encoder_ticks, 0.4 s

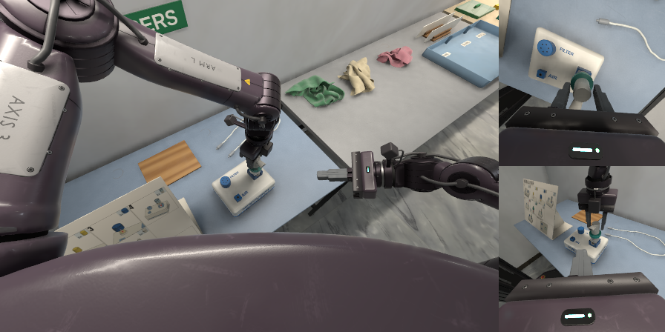R joints 78 101 -109 127 -24 36 42, 346 -206 1055, 21 87 -45, 97 -23 0, 0. L joints 108 -2 -126 91 -55 16 -122, 448 -28 977, 2 3 -100, 82 -57 0, 45. Torso joints 833. Base. Camera 120 -5 1526, 48 -1 -88, -2 -100 0
2933,3201,808,3489,1775,2455,2528,0,3279,2023,614,3081,1423,2233,658,45,833,0,0,2048

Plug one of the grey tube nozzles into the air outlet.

2933,3201,808,3489,1775,2455,2527,0,3296,2029,625,3093,1413,2245,661,44,833,0,0,2048
